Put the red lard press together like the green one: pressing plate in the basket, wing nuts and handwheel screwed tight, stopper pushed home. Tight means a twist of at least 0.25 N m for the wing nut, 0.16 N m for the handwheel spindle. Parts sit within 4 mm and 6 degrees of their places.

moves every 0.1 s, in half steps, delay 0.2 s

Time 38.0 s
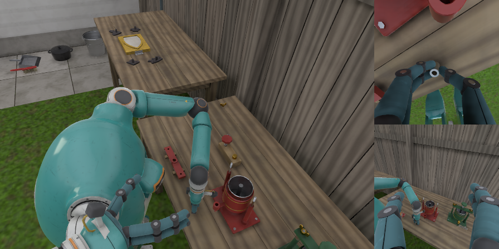C545 R491618309572510569569479431126t500425646i512574647m488574647e471673231 L520757380500600500485500401007t500512645i512490646m488486646e520679452

L519394515500508500500
L530388523501512501500
L541390530501516501500
L551396537500520500500
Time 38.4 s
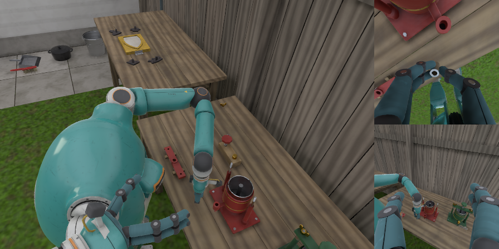C545 R491618309572510569569479431126t500425646i512574647m488574647e471673231 L523737382500600500481500402007t500512645i512490646m488487647e521667455

L558404544500524500500
L567412549501528501500
L574420553501530501500
L575432554500530500500
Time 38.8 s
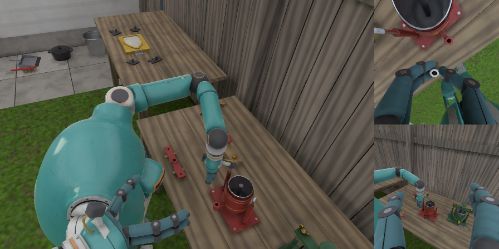C545 R491618309572510569569479431126t500425646i512574647m488574647e471673231 L535715391500600500465500406007t500512645i512490646m488487647e518653462

L572446554500530500500
L562464548500526500500
L546482535500520500500
L527502520501512499500m500511496
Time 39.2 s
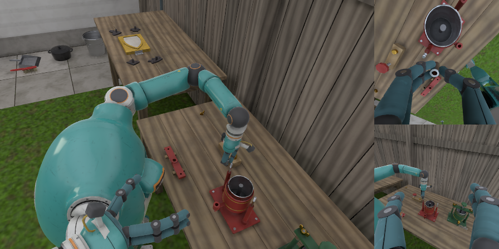C545 R491618309572510569569479431126t500425646i512574647m488574647e471673231 L551701402499600500446500416007t500512645i512490646m488487647e516646467

L512516508501506499500
L503518500
hold
hold
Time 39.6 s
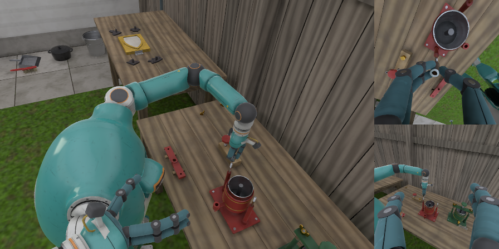C545 R491618309572510569569479431126t500425646i512574647m488574647e471673231 L556702406499600501439500421007t500512645i512490646m488487647e515647468

L500500500
Lt500492497i500505498m500509496
Lt500493498i500504499m500508497
hold
hold
